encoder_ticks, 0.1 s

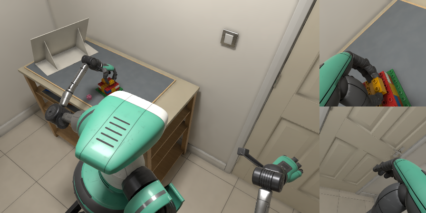R joints 136 92 -83 122 -96 79 -149, 469 -356 330, 27 0 -96, 96 1 27, 96, tips 15 -12 123, 21 106 124, 4 106 125, -13 107 122, -28 104 102. L joints 141 129 -101 104 79 -78 -12, 310 641 110, 1 -1 -100, -97 -25 -1, 26, tips 15 -25 124, 24 -66 126, 7 -67 125, -10 -42 56, -22 -42 51. Torso joints 173. Base. Camera -93 -444 1071, 40 56 -73, 82 -57 2
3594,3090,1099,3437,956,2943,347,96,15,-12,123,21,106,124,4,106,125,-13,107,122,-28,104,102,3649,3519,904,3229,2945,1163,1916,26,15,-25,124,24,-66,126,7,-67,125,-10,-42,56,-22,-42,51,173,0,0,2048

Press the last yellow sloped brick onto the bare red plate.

3594,3090,1099,3437,956,2943,347,96,15,-12,123,21,106,124,4,106,125,-13,107,122,-28,104,102,3643,3528,888,3225,2946,1181,1904,11,17,-50,116,22,-52,121,6,-56,120,-11,-42,57,-21,-42,51,173,0,0,2048
